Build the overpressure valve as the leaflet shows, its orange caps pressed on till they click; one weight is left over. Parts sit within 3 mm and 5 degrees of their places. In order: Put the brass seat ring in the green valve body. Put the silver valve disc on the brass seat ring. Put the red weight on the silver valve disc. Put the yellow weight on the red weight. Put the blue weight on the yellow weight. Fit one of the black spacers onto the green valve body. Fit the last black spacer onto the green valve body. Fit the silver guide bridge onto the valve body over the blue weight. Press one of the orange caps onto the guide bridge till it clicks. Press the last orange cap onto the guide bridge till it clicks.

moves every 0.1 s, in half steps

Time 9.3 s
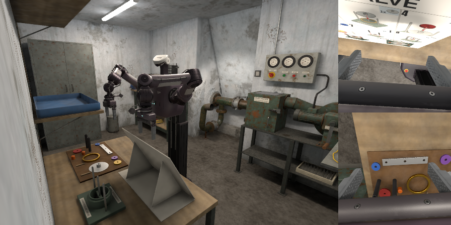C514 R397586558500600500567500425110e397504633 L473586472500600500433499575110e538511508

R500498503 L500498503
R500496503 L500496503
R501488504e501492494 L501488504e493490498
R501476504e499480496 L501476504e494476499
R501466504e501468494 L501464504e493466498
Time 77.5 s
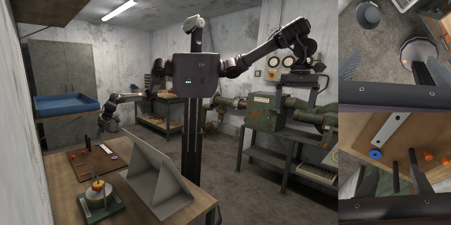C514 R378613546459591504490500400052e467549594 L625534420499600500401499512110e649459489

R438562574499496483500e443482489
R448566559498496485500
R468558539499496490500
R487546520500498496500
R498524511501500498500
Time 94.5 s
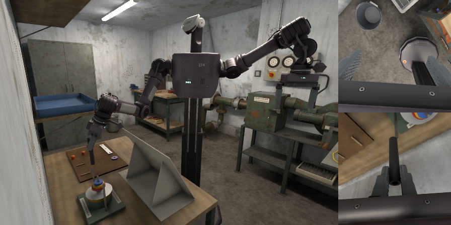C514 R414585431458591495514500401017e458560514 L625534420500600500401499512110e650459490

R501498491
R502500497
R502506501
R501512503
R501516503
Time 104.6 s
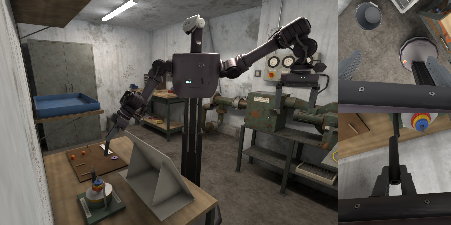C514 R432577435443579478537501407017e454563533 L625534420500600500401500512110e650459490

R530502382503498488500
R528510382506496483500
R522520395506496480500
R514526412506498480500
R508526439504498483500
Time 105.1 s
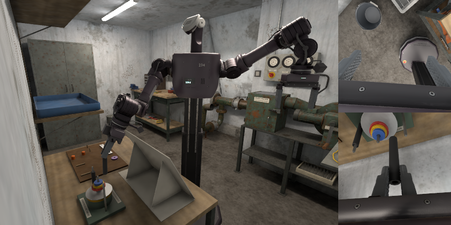C514 R438581406456588483539502408017e459554504 L625535419499600500401499512110e650459490

R505522463501498487500
R500514486
R500504500499500497500
hold
R501498503
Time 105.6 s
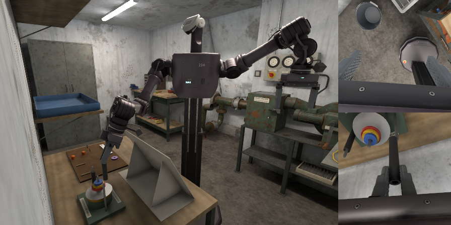C514 R439584403460590483539500408017e460552499 L625534420499600500401499512110e650459490

R500498500
R497500493
R493502488499500502500
R494500491
R495500497
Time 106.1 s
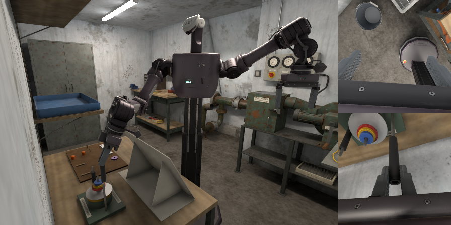C514 R438584400459590483539500408017e460550498 L625534419499600500401499512110e650459490

R497504501
R498512503
R500518504
R500522504
R499534502
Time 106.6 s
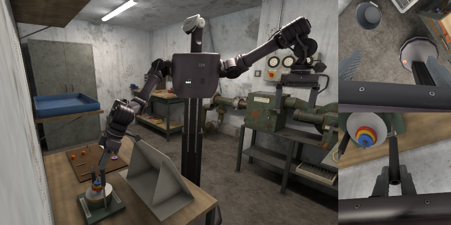C514 R437589400459590483539500408017e459550498 L625534420499600500401499512110e650459490

R499550502
R501556503
R501558503e494492494
R501560503e495490492
R501558503
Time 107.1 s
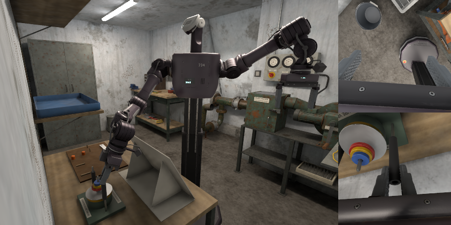C514 R437606400459590483539500408017e458549499 L625534420499600500401499512110e650459490

R502558504
R502556504
R502548504
R502536504
R502516504
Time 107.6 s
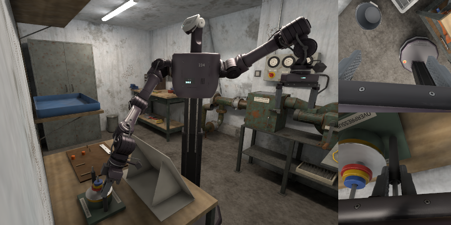C514 R437619400459590483539500408017e459549497 L625534419499600500401499512110e650459490

R502502504
hold
hold
R502498504500500500513
hold
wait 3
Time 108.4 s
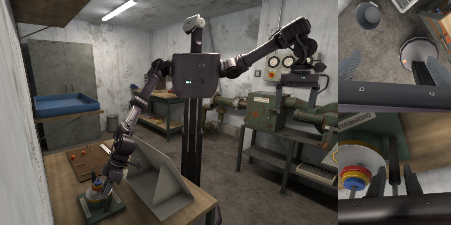C514 R438619400459590483539500408030e459549497 L625534420499600500401499512110e650459490

hold
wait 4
R500496504
hold
hold
hold
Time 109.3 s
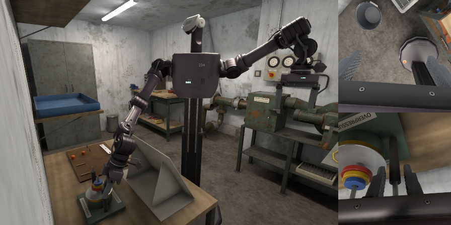C514 R438619400459590483539500408030e459549498 L625534420499600500401499512110e650459490

R498474503
R498448503
R500426504
R499414509500500500516
R498400518499502502500
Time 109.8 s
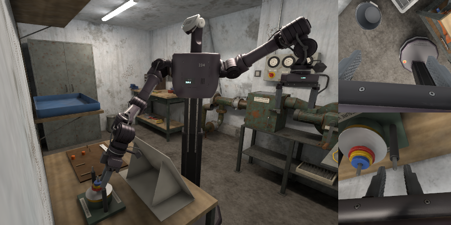C514 R437604400459590483539500408030e457550500 L625534420499600500401499512110e650459490

R496394528
R493402545500502504500
R489418562497504508500
R485440583496506510500
R480458601498508511500e502536563
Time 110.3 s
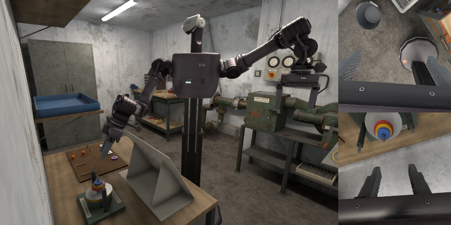C514 R435580414454587481536499407046e458558510 L625534419499600500401499512110e650459490

R474480614497508512500e499536580
R472496622497508512500
R470506625497508512500
R468512624498510511500
R464518624497510508500
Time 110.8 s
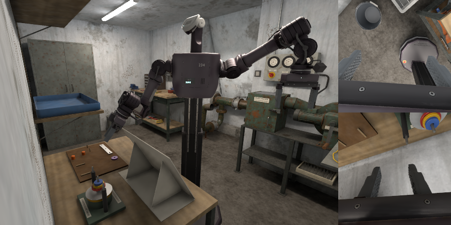C514 R427578447443580483529500404046e457566539 L625534420499600500401499512110e650459490

R460520622498510506500
R458524621500512504500e504488609
R458528618501516503500
R456532617501520498500
R456538614502522494500
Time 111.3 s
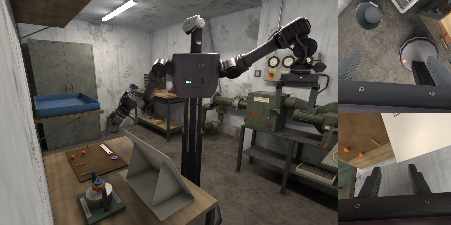C514 R415586480439579490516500401046e459562570 L625534420499600500401499512110e650459490

R457544612503526488500
R456550610501532484500
R455558607500538478500
R456564602499542476500
R459570597495548471500
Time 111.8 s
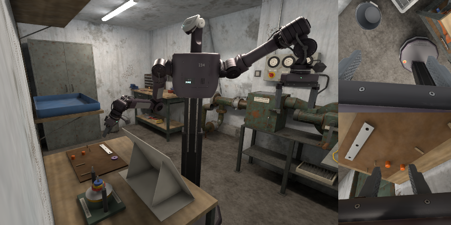C514 R403601510454588507484500401046e480565575 L625534420499600500401499512110e649459489

R460574593492550469500
R463580588487554465500
R463580583484556466500
R465576573481552471500
R468566561480546475500
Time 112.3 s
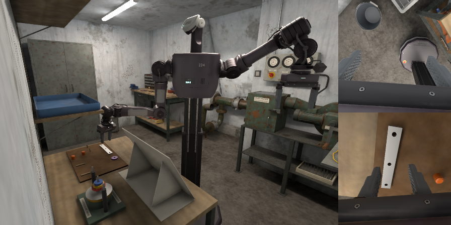C514 R393622533489599509438500421046e485572550 L625534419499600500401499512110e650459489

R476550542483536482500
R484534525487526487500
R490516512
R496502502498504499500
R500498500
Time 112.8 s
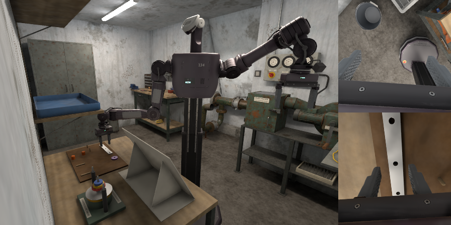C514 R389631540501600500424500435046e478572544 L625534420500600500401500512110e650459489

hold
hold
hold
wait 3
R500520500
R500538500
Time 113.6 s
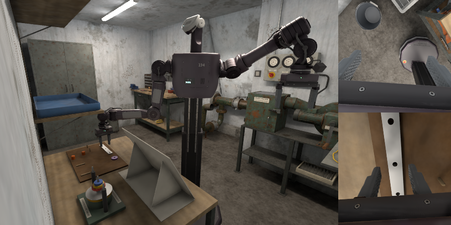C514 R389633540500600500423500436046e477572544 L625534420499600500401499512110e650459489

R499538502e489498521
R499530502499500502460e491496518
R501518503499500502460e496498510
R502508501500500500460e498500503
hold
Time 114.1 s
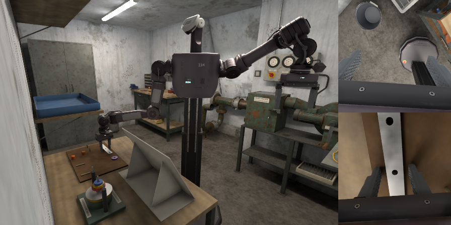C514 R389640540500600500423500436044e476572548 L625534420500600500401500512110e650459489

R500500500500500500460
R499498502500500500471
hold
hold
hold
hold
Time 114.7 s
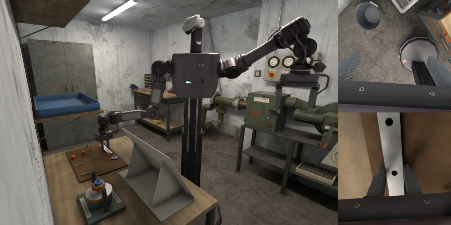C514 R389640540500600500423500436028e476572548 L625534420500600500401500512110e650459489

R502482501
R504462498502496501500
R511446486506490506500
R524436473511482512500
R534422455517470518500
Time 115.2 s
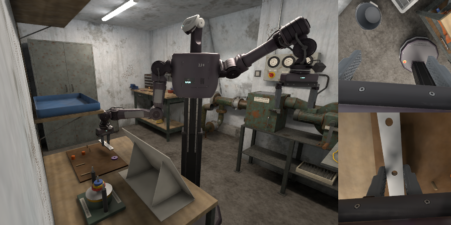C514 R392627535493600506431500428028e481572547 L625534420500600500401500512110e650459489

R542412439519462522500
R545412429519460526500
R547414423518458528500
R547418416515454529500
R545422410512454529500
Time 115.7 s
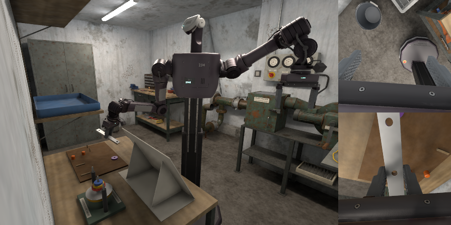C514 R405603513462592514465500406028e486569567 L625534420499600500401499512110e650459489

R544424405508456529500e426474550
R543428399506456528500e413476521
R542434394503456525500e410482492
R539438390500458522500e416490465
R537446383499460516500e431500437
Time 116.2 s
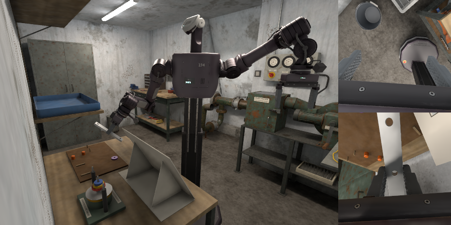C514 R416587487440580499502500400028e464563571 L625534420500600500401500512110e650459489

R533456378498464511500e449508413
R526470374499470502500
R520486373502478494500
R513504373504490483500
R508518377506502473500
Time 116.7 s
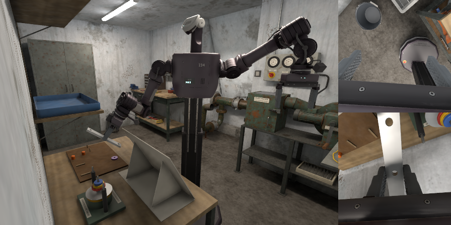C514 R423582448446583487525501403028e458566541 L625534420500600500401500512110e650459490

R506532390504522464500
R505542406504542460500
R508544429500558460500
R509542449496570462500
R510540469491578466500
